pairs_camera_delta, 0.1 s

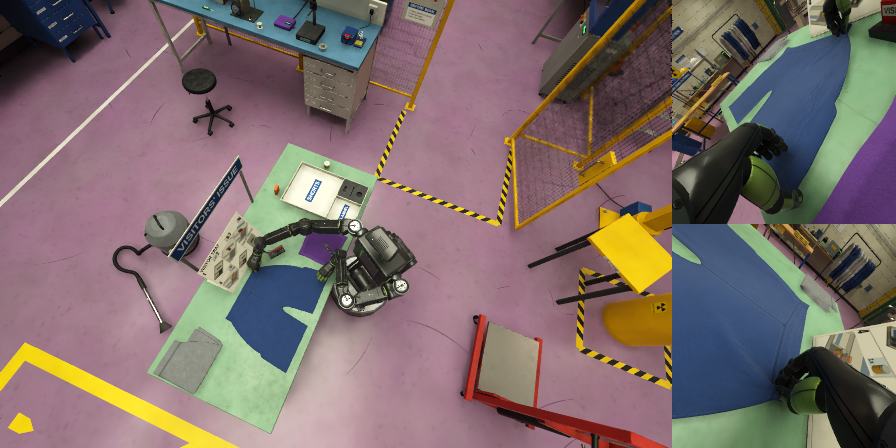R -511 288 1892, -8 41 91, -45 80 -40, 0, tips 16 49 122, 23 61 125, 4 62 123, -13 59 121, -27 60 110. L -84 325 1892, -13 46 88, 71 -57 40, 58, tips 15 -10 125, 21 -83 125, 4 -83 125, -12 -83 121, -27 -85 110. Base. Camera 1893, 7 -41 -91

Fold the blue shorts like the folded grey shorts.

R: position x=+0 y=+0 z=+3 rotation rx=+0.3 ry=+0.1 rz=+0.0 thumb thumb_x=+4 thumb_y=+30 thumb_z=-18 index index_x=-3 index_y=-20 index_z=-8 middle middle_x=+0 middle_y=-3 middle_z=-1 ring ring_x=+0 ring_y=+1 ring_z=+0 little little_x=+0 little_y=+0 little_z=+0 | L: position x=+0 y=+0 z=+3 rotation rx=-0.5 ry=-0.4 rz=+0.1 grip=-1 thumb thumb_x=+0 thumb_y=+0 thumb_z=-1 index index_x=+0 index_y=-1 index_z=+0 middle middle_x=+0 middle_y=+0 middle_z=+0 ring ring_x=+0 ring_y=+0 ring_z=+0 little little_x=-1 little_y=+1 little_z=+0 | base forward=+0 left=+0 turn_left=+0.0
